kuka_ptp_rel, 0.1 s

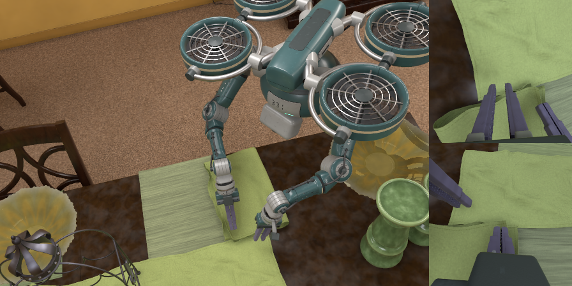R joints 47 17 -62 70 46 -48 2, 478 -12 63, 46 42 -78, 67 -74 0, 1. L joints 50 14 -51 62 45 -74 -105, 464 90 56, 25 -19 -95, 64 -71 31, 16. Torso joints 565. Camera 976 459 1510, -43 -41 -80, -56 82 -12

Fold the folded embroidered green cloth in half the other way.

R: PTP_REL {A1 0.31, A2 -0.34, A3 0.28, A4 -2.25, A5 1.71, A6 1.47, A7 -2.43}
R: GRIP(38.4)
